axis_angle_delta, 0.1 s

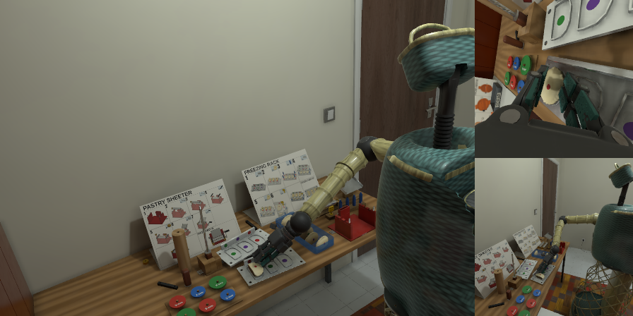R 587 302 62, 30 72 -63, -5 -65 -76, 32. Base. Camera -507 886 1046, 83 -40 -39, -48 -87 -11

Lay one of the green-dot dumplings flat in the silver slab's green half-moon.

position: 0.0 -0.7 2.4
base: 0.0 0.0 0.0
